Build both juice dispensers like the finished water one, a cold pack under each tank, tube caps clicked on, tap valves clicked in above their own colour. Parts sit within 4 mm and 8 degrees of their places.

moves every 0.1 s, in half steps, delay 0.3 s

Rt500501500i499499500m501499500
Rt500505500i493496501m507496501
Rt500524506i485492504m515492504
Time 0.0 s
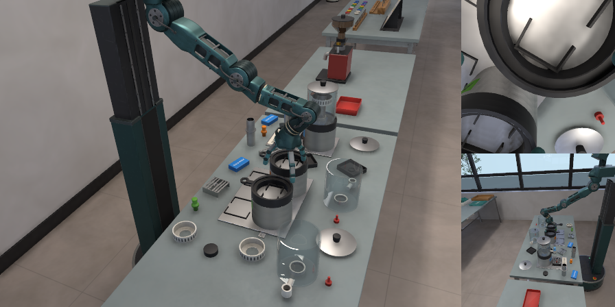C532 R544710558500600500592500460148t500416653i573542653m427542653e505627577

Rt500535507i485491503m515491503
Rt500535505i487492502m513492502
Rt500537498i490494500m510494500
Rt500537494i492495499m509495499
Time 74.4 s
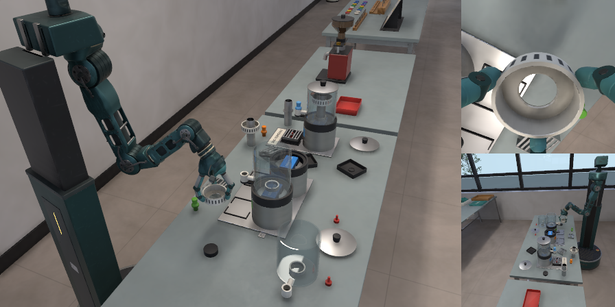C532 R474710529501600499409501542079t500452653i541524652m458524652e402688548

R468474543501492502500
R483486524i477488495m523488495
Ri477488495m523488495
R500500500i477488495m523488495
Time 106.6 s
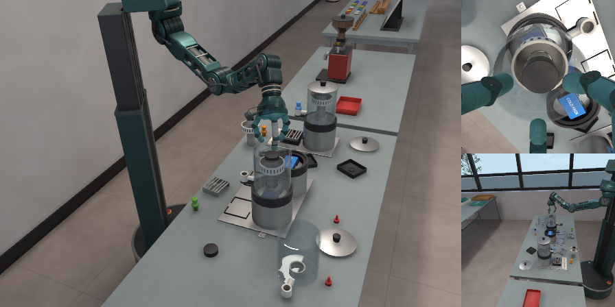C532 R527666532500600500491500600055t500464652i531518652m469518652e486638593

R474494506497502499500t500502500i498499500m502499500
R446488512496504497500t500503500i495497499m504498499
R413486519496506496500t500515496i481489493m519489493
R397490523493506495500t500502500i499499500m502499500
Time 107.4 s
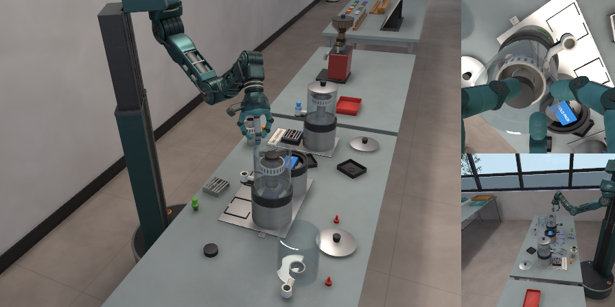C532 R509664535504600495496505600035t500472651i521512650m478512650e475653596

R416582520492508497500
R422586519492508497500
R427590519492508497500
R429592518492510497500
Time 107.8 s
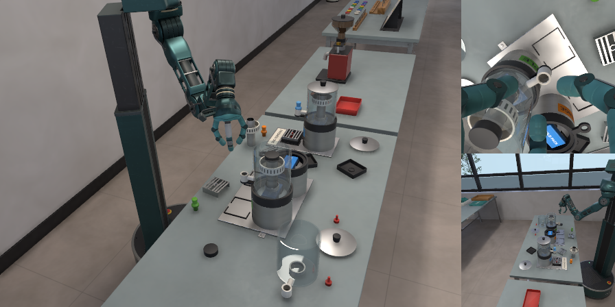C532 R489675540506599489502511599046t500468652i527516652m473516652e461670604

R429594518491508496500
R429594520489508496500
R431596519489508496500
R433596518491508496500
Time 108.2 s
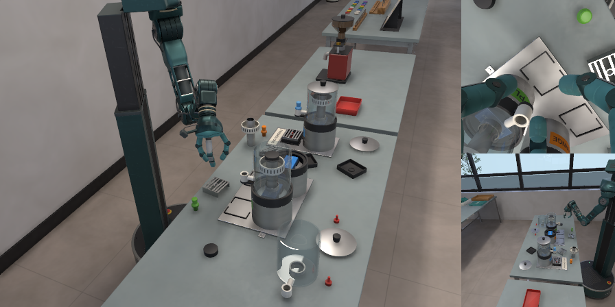C532 R474694544508598483508516598047t500468652i528516652m473516652e448682620

R442590518491506496500
R454582515492506497500
R473568509495504498500
R488552504
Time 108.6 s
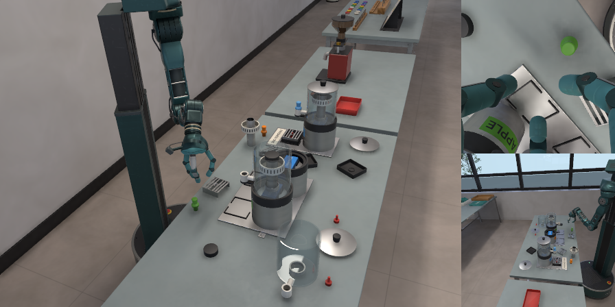C532 R460713547510597476514522596047t500468652i528516652m473516652e438688638

R496528500
hold
R500500500
hold
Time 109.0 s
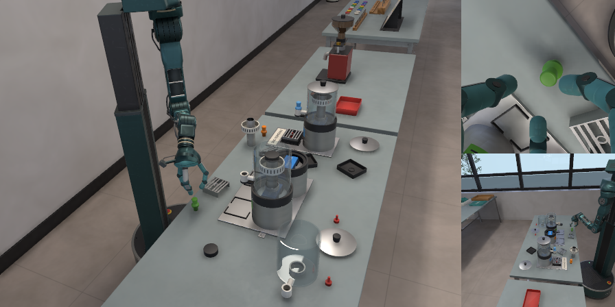C532 R455726549511596473516525595047t500468652i528516652m473516652e436689644

R501502502t500503500i498499500m502499500
R503514501t500505500i496498500m503498500
R503528501t500505500
R503534501t500505500i496498500m503498500
R500532500t500505500i496498500m503498500
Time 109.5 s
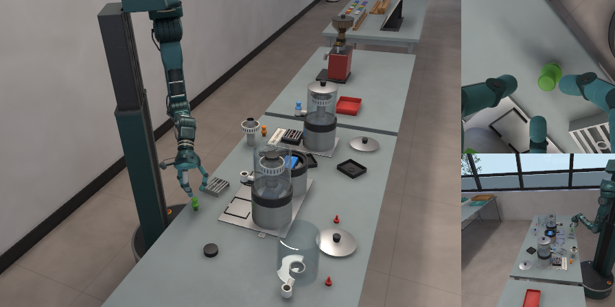C532 R455727549510596473516525595043t500471652i526515652m474515652e436689644

R500528500t500505500i496498500m503498500
R500526500t500505500i496498500m503498500
R500522500t500505500i496498500m503498500
R500516500t500505500i496498500m503498500
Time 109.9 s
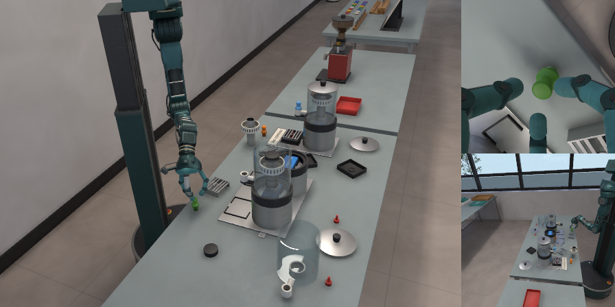C532 R455733549510596473516525595034t500476652i522513652m477513652e436690645

R500510500t500505500i496498500m503498500
Rt500505500i496498500m503498500
Rt500505500i496498500m503498500
Rt500505500i496498500m503498500
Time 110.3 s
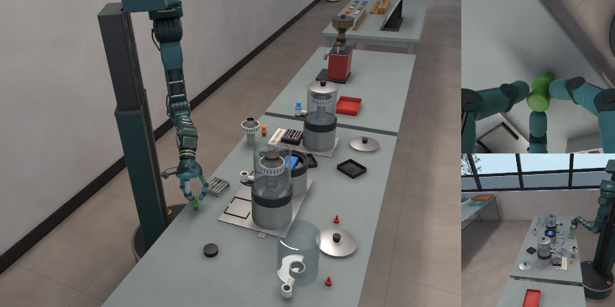C532 R455737549510596473516525595023t500483652i518510652m481511652e436690645

Rt500505498i494496497m506497498
Rt500516490i479488486m520488487
Rt500526482i468481474m532481475
Rt500526482i467481473m533481474
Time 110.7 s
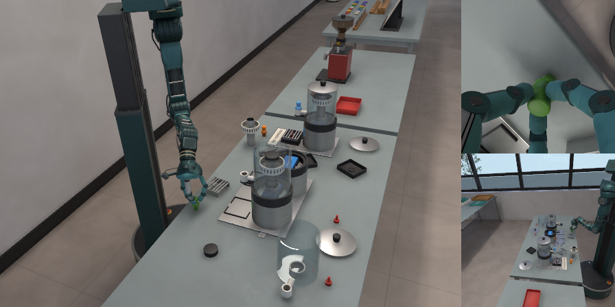C532 R455738549510596473516525595017t500487653i515509653m483510653e436690645

R500494500t500519488i474485481m526485482
R500472500t500518489i474485482m525486483
R503446501
R519422497501498502500
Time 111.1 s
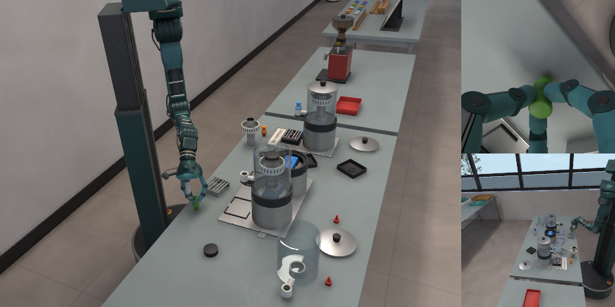C532 R455738549510596473516525595013t500489651i514508651m484509651e436690645

R539408494504494503500
R557406489505490502500t500520488i472485480m527485482
R568410488506488504500
R575414489506488504500t500519489i473485481m526486483
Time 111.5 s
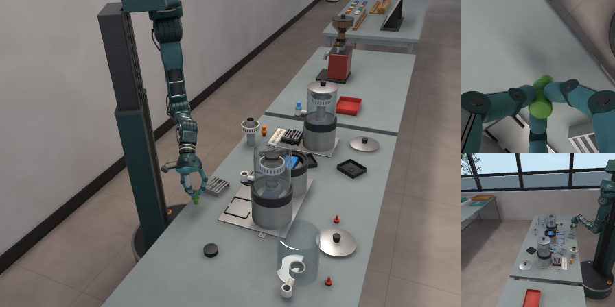C532 R459723548510596474515525596013t500489651i514508652m484509651e437689642

R578416490506488504500t500518489i474486482m526486483
R578420490506488504500i474486482m526486483
R582422490506488504500
R587428490506488504500
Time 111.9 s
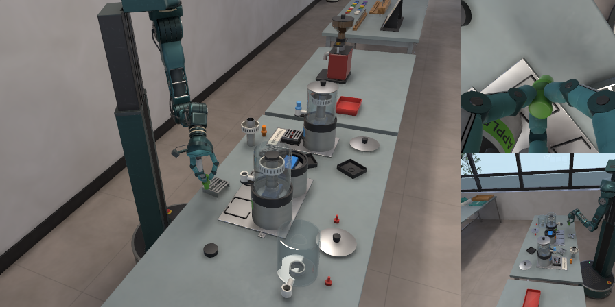C532 R472707546510597478507522597013t500489651i514508651m484509651e445686628

R588434489505488502500
R587452490507488501500
R580474491507490501500
R555502494i474486481m526486483
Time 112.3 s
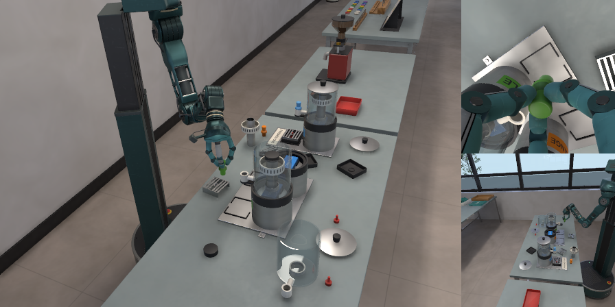C532 R489692544509598482498518598013t500489651i514508652m484509651e458678615

R528522497500496500500i473486481m526486483
R509522500t500520488i472485479m528485481
Rt500518489i473486481m526486483
Ri473486481m526486483
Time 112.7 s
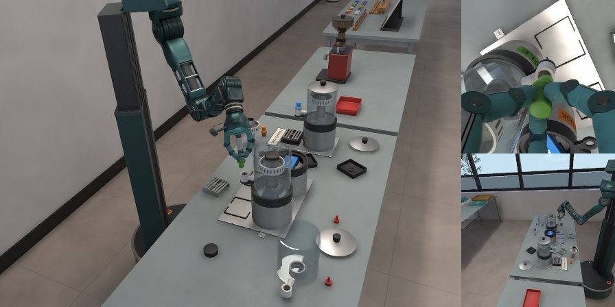C532 R503689543509599487492514599013t500489651i514508651m484509651e464673611

Ri473486482m526487483
R500502500i473486482m526487483
R497506499i473486482m526487483
R497508499501500497500i473486482m526487483
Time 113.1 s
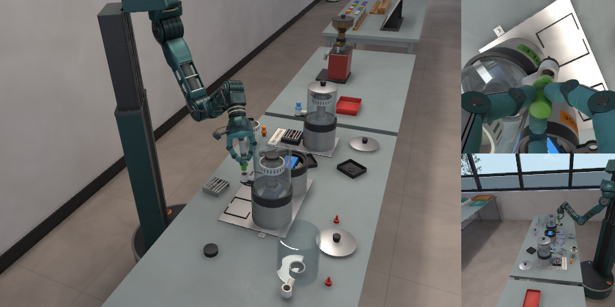C532 R503690543509599486492514599013t500489651i514508651m484509651e464673612

R497510499i473486482m526487483
R499510498501502497500i473487482m526487483
R499512498i473487481m526487483
R500510500501500497500t500518490i473487481m526487483
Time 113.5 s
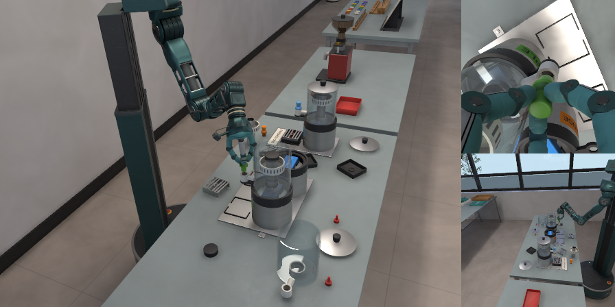C532 R503692543510599487492514599013t500489651i514508652m484509651e463674612

R500512500i473487481m526487483
R500510500501500497500i473487481m526487483
R500512500i473487481m526487482
R498512501502500499500i473487481m527487482
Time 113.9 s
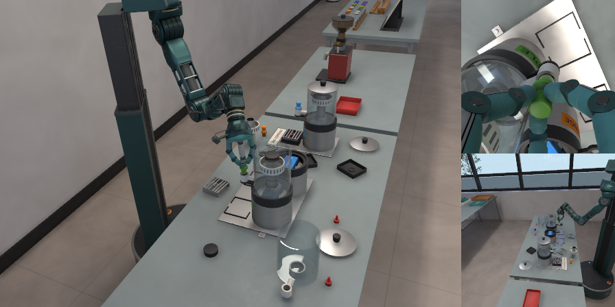C532 R503694543511599487492514599013t500489651i514508651m484509651e462675613

R498512501502500499500i473487481m526487483
R500512500i473487481m526487483
R500514500502500499500t500521487i470485477m530485479
R500516500502500499500t500523485i467483474m533484476
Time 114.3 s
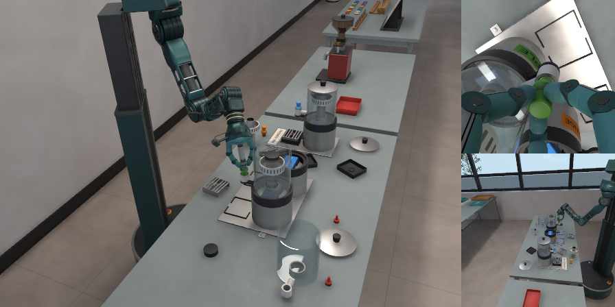C532 R503696543512599488493513599013t500489651i514508651m484509651e462675613

R500520500t500526482i464482470m535482472
R500520500i465482470m535482472
R500516500t500525483i465482471m535482473
R500520500i465482471m535482473
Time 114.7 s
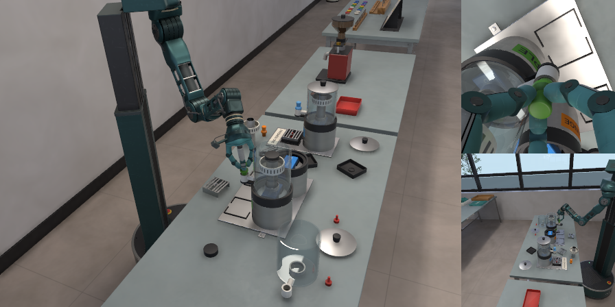C532 R503698543514598489493512599013t500489651i513508651m485509651e461676614

R502524499i465482471m535482473
R502528499i465482471m535482473
R502532499t500527482
R503536501
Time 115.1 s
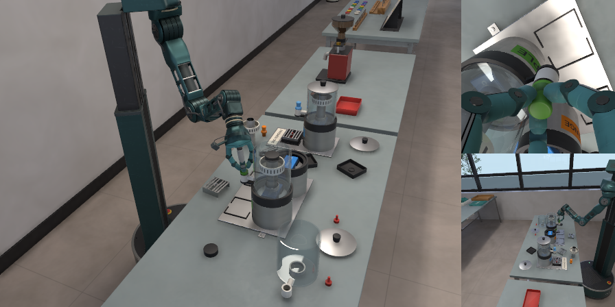C532 R503699543514598488493513599012t500490651i513508651m485509650e461676614

R503540501
R506506495500500500500
R505504493
R505506493
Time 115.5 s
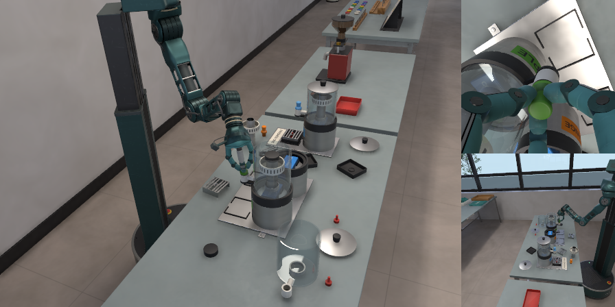C532 R503699543515598487493514599012t500490651i513508651m485509650e460676614

hold
R502508499500500500500
hold
hold
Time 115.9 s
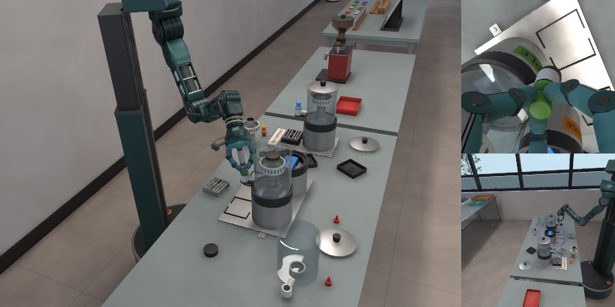C532 R503699542514598488493513599012t500490651i513508651m485509650e461676614

R502510499
R502514499
R502520499
R502524499
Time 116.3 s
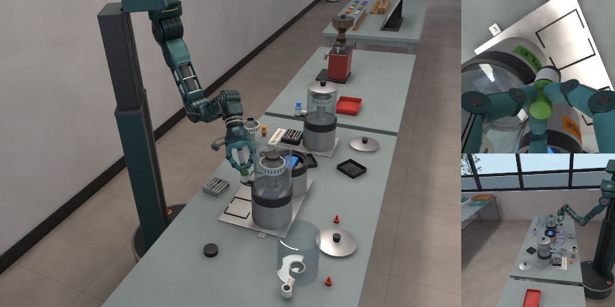C532 R503699542514598488493513599012t500490651i513508651m485509650e461676614

R504528498
R504532498
R504536498
R504540498
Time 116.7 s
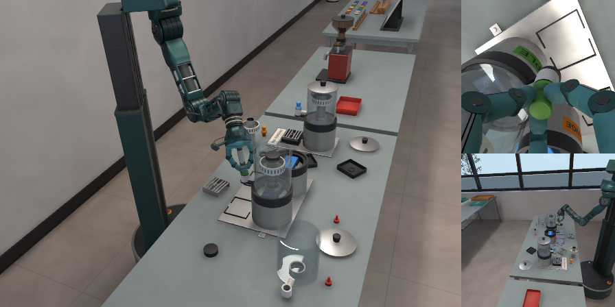C532 R503699542515598487493514599012t500490651i513508651m485509650e460676614

R504544498
R504548498
R504554498
R505558497
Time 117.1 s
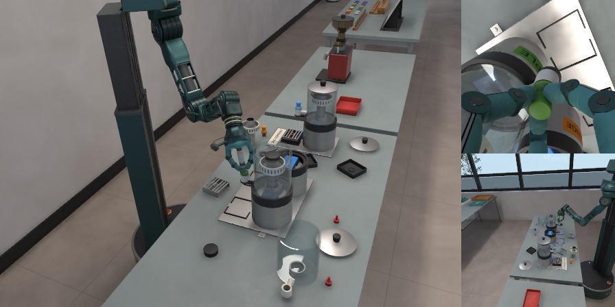C532 R503699542515598487493515599012t500490651i513508650m485509650e460676614

R507508492501500502500i466481473m533481474
hold
R507512487
R504512496499500498500
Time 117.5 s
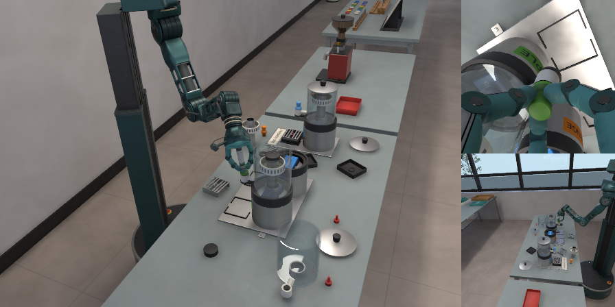C532 R503699542516598486493515599012t500490651i513508650m485509650e460676614

hold
R505512493
hold
R506516495
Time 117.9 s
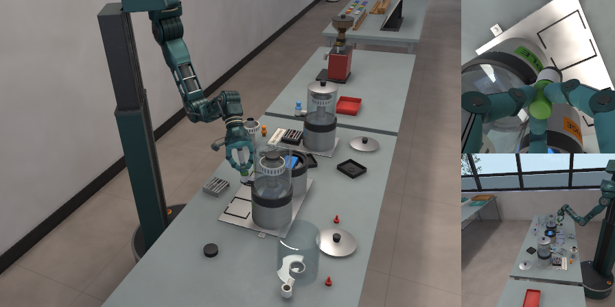C532 R503699542515598487492514599013t500490651i514508650m485509650e460676614

R504520496
R504524494
R503528492
R504530489
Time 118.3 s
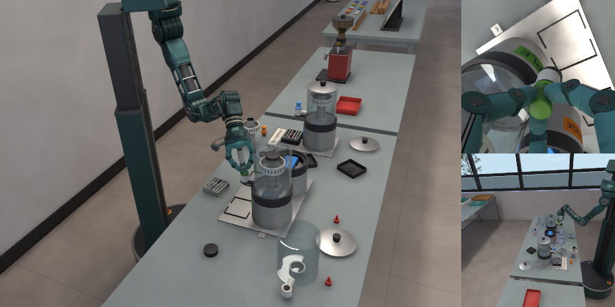C532 R503699542515598487492514599013t500490651i514508650m485509650e460676614

R508534489
R511536490
R512540492
R509542495
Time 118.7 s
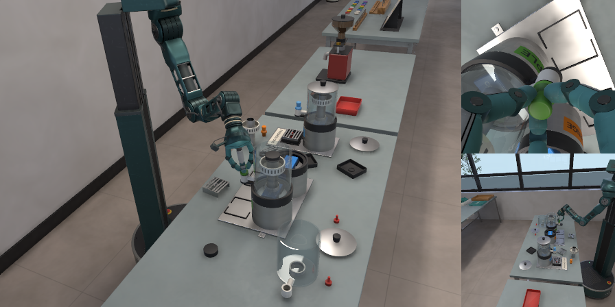C532 R503699542516598486492515599012t500490651i514508650m485509650e460676614

R507546496
R506548495
R504552491
R504554489
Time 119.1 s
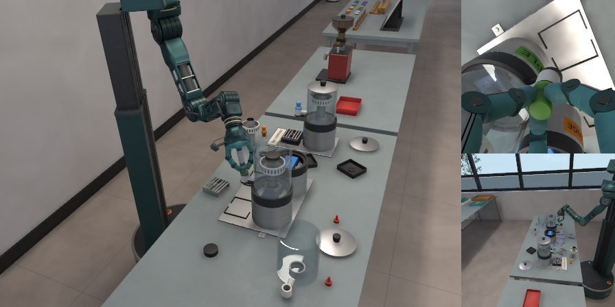C532 R503699542516598486493516598012t500490651i514508650m485509650e460676614

R508558489
R512560489
R509510487503500501500
hold
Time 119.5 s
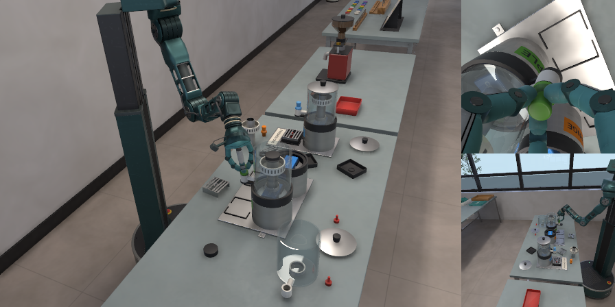C532 R503699542516598485493516598012t500490651i514508649m485509649e460676614

hold
hold
R505514493
hold
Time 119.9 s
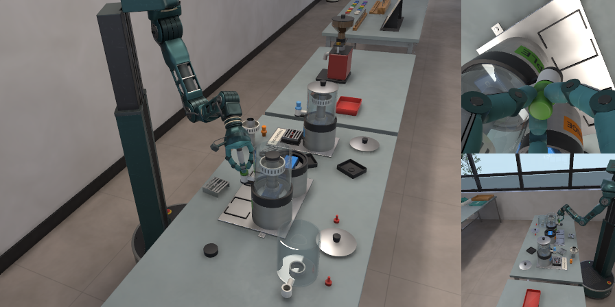C532 R503699541515598488492514599012t500491650i514508650m484509650e460676614

R506512495
R507510501
R506512504
R505516502
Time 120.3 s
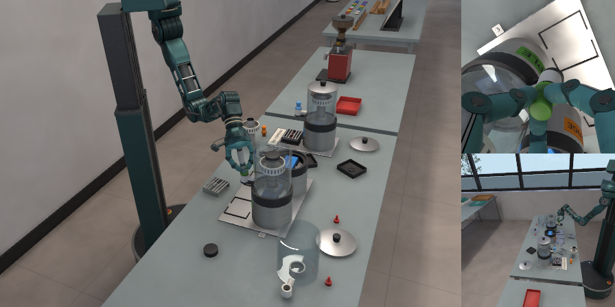C532 R503699541515598487492514599012t500490651i513508650m484509650e460676614

R505518502
R505520502
R505522502
hold
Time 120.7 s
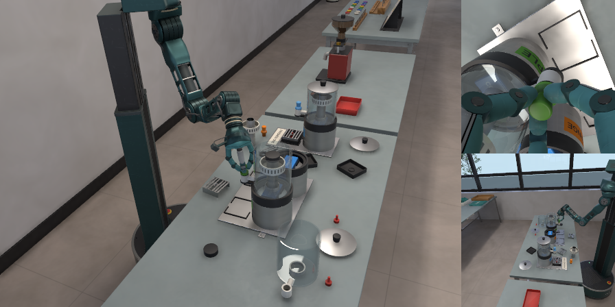C532 R503699541516598486492515599012t500490651i513508650m484509650e460676614

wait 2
R505524502
R504526504500500500500
R504528507
R504528507
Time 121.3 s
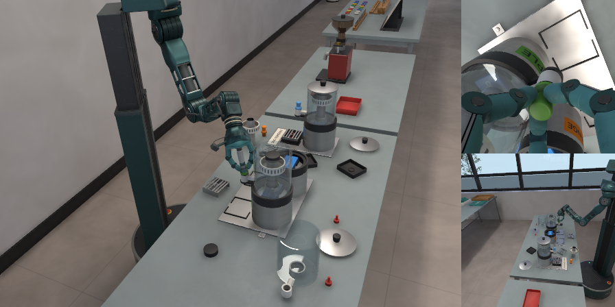C532 R503699542516598486492515598012t500490651i513508650m484509650e460677615

R504530507
R504532507
R502534508
R502536508
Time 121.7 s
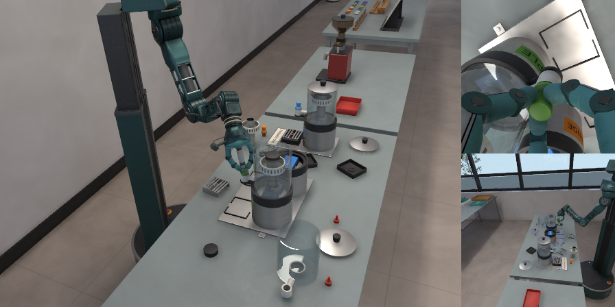C532 R503699542517597485492517598012t500490651i513508649m484509650e459677616

R503538510
R503540510
R501542511
R502544513
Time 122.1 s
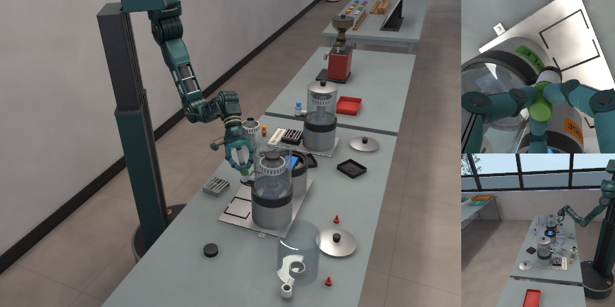C532 R503699542517597484492517598012t500490651i513508649m484509650e459678616

R502546513
R502546513
R501548515
R501550515
